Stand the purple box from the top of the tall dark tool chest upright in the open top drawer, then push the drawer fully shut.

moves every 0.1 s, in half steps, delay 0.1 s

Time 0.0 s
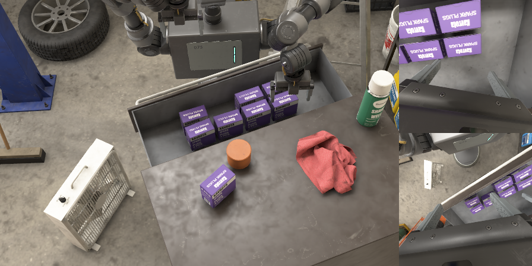C557 R464798535500600500600500500110e408776569 L552849501500600500600500500110e583784558

hold
R500494500 L500494500
R500480500e500482500 L500480500e500482500
R500468500e500464500 L500466500e502466499
R501462502e499456503 L498462501e504458498
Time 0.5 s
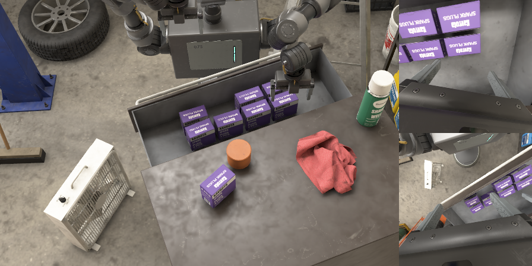C557 R464796535500600500600500500110e408775569 L552847501500600500600500500110e582783558

R499472503e499468503 L499472503e502470499
Re500484500 L501486502e502486499
R500496500
hold
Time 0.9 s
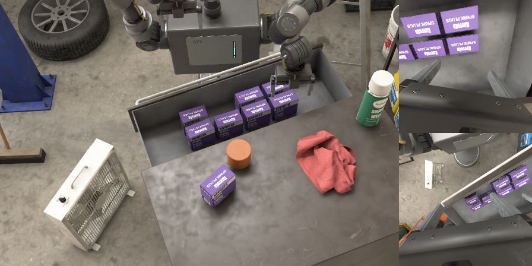C557 R464790535500600500600500500110e408768569 L552841501500600500600500500110e583776558

hold
hold
R501500497502502499500
R508502480505512491500
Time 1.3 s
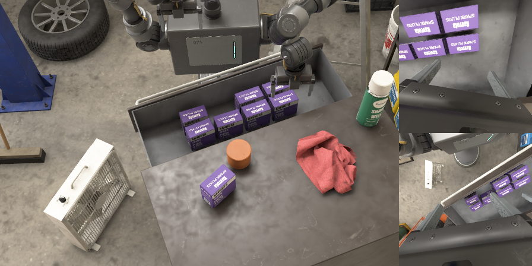C557 R464790535500600500600500500110e408769569 L552841501500600500600500500110e583777558

R520502453507526483500
R530502424515542475500
R537500400518552469500
R539500391518556467500
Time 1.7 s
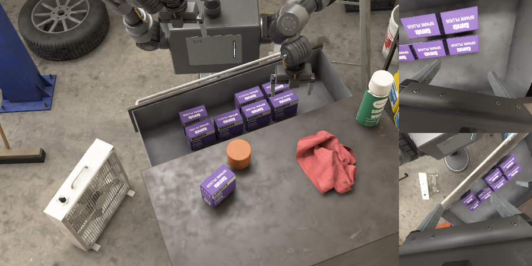C557 R469790524514599506597488478110e409770563 L552841501500600500600500500110e583777558

R537498387518558467500e515522444
R536494390516556468500
R534492391514554469500
R531492390512554470500
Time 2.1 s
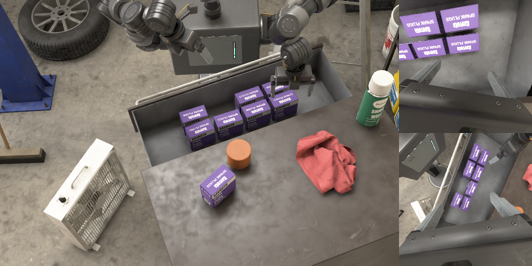C557 R476790501539592508576473440110e412776550 L552841501500600500600500500110e583777558

R530496386513556472500 L500500500
R527498381513556472500
R524500380513556472500
R520502380511556472500
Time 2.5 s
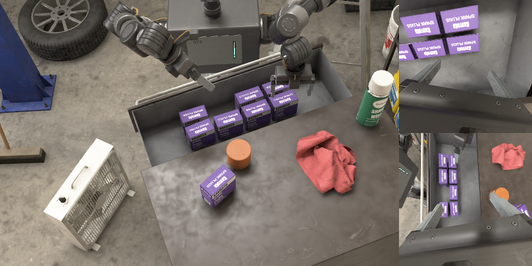C557 R482789478557582498541469414110e417782538 L552841501500600500600500500110e583777558

R517504383511556472500
R513508383511558472500
R510512382511560472500
R505520380511562472500
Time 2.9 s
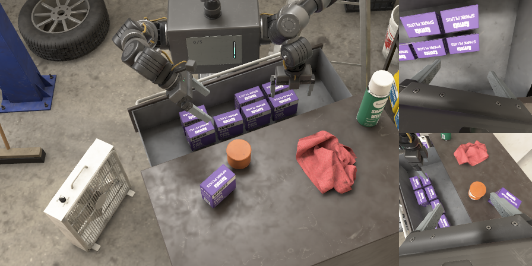C557 R485791454568571480499474403110e424791528 L552841501500600500600500500110e583777558

R501526382510562471500
R495536383510564471500
R490542392511564472500
R487544409508556476500
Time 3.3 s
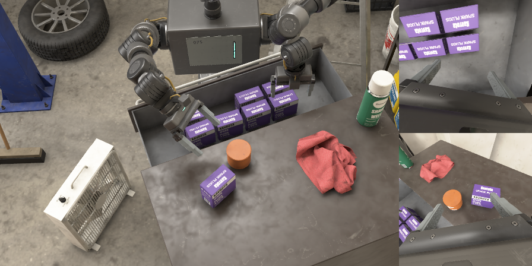C557 R485797430567560456454488412110e428797522 L552841501500600500600500500110e583777558

R487542431506546480500e505510491
R489534454505534487500e502506495
R492526473504524494500e499502498
Re496500502
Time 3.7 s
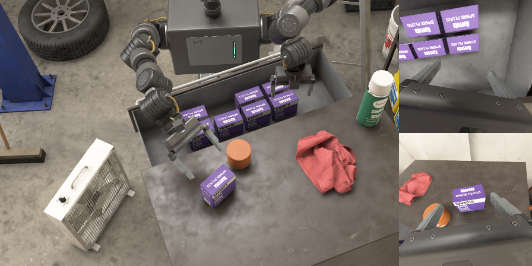C557 R483805417559555441429499429110e429800519 L552841501500600500600500500110e583776558

R496502497499504498500
hold
hold
hold
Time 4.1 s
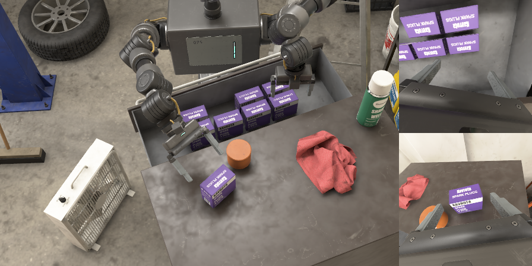C557 R482806416557554439427500432110e428800519 L552841501500600500600500500110e583777558

R512512492
R521524483
R528536475
R528540471
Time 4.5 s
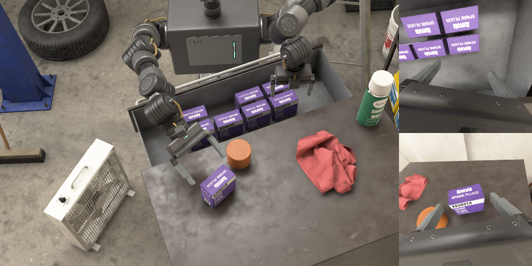C557 R485809414557554439427500432110e430802518 L552841501500600500600500500110e583777558

R526538472
R520530477
R513520485
R507512492
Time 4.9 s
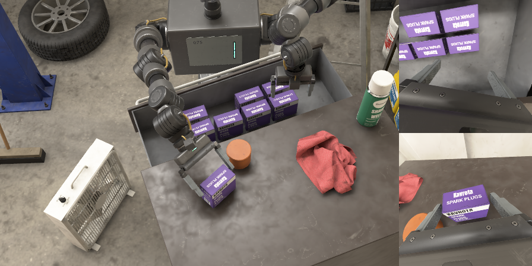C557 R490817408557554439427500432110e438811513 L552841501500600500600500500110e583777558

R504504498
hold
R500500500
R499500498500500500460
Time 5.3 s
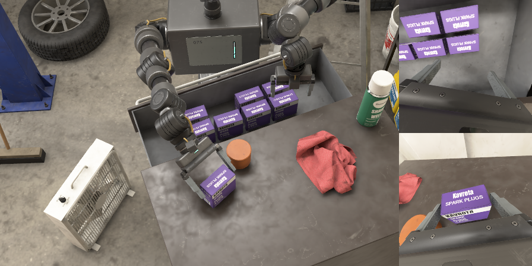C557 R491818408557554439427500432110e440814512 L552841501500600500600500500110e583777558

R499500498500500500460
R500500500500500500460
R501500502500500500460
R501500502500500500490
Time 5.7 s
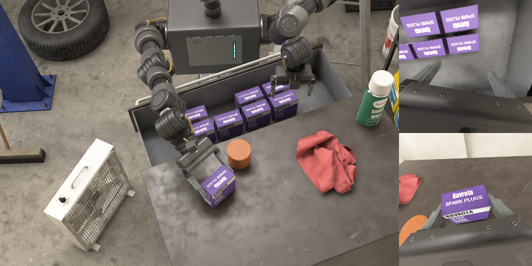C557 R491818407557554438427500432093e441815512 L552841501500600500600500500110e583777558

R500500500500500500490
R500500500500500500490
hold
hold
hold
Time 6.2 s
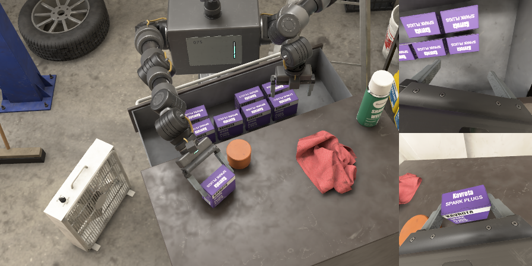C557 R491818407557554439427500432093e441815512 L552841501500600500600500500110e583777558

hold
R497494504e510498502 L488500508500512500460
R495486509500502500500e512492507 L475502517500526500460
R493476517500506500500e501472515 L457502531497542499460
R487468524500508500500 L445502546497556499460
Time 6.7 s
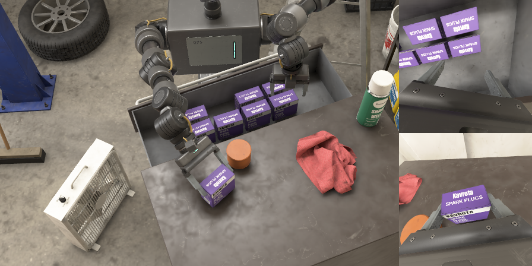C557 R490816408557554438426500432093e442814512 L549842502500600500599500488087e583776559

R476462534500510500500 L434498561497568499460
R466458541500512500500 L425496571500574500460
R460462546500512500500 L424494577500576500460e496494511
R454468548500510500500 L424494578502576499463e495496507
